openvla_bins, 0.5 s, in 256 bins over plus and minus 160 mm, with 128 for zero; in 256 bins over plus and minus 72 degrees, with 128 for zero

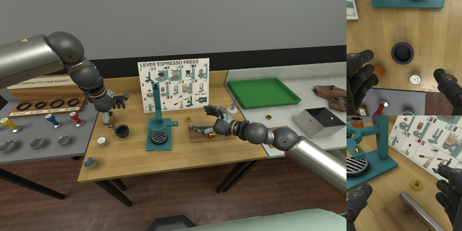R 137 18 653, -66 -19 72, 60 -71 36, 97, tips 0 -58 145, 23 56 147, 0 56 147, -23 57 147. L -252 1 602, 4 54 84, 0 84 -54, 90, tips 0 54 145, 23 -52 147, 0 -53 147, -23 -53 147. Base. Camera 641, 0 -67 -74

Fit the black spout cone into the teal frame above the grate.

129 128 128 128 128 128 196 128 128 128 128 128 128 128 128 128 128 128 128 110 141 180 114 130 137 182 128 128 128 128 128 128 128 128 128 128 128 128 128 128 128
